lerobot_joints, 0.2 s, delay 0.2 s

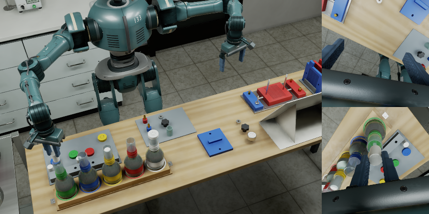R joints 92 44 -82 50 85 -98 39, 582 -422 1089, 0 0 -100, -55 -83 0, 24. L joints 104 84 -90 110 -84 102 -136, 372 420 1119, 1 0 -100, 29 -96 1, 110. Torso joints 472. Base. Camera 1576 -302 2169, -69 22 -69, 33 94 -3
{"right_j1.pos": 91.9, "right_j2.pos": 44.5, "right_j3.pos": -82.1, "right_j4.pos": 50.5, "right_j5.pos": 85.1, "right_j6.pos": -98.2, "right_j7.pos": 39.4, "right_grip.pos": 22, "left_j1.pos": 104.0, "left_j2.pos": 84.2, "left_j3.pos": -89.9, "left_j4.pos": 110.4, "left_j5.pos": -83.7, "left_j6.pos": 102.1, "left_j7.pos": -136.1, "left_grip.pos": 100, "t1.pos": 471.7, "forward.pos": 0.0, "left.pos": 0.0, "turn_left.pos": 0.0}

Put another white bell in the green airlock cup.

{"right_j1.pos": 91.4, "right_j2.pos": 44.2, "right_j3.pos": -82.1, "right_j4.pos": 50.1, "right_j5.pos": 84.8, "right_j6.pos": -97.5, "right_j7.pos": 39.3, "right_grip.pos": 18, "left_j1.pos": 104.1, "left_j2.pos": 84.1, "left_j3.pos": -89.9, "left_j4.pos": 110.4, "left_j5.pos": -83.7, "left_j6.pos": 102.1, "left_j7.pos": -136.1, "left_grip.pos": 100, "t1.pos": 471.6, "forward.pos": 0.0, "left.pos": 0.0, "turn_left.pos": 0.0}
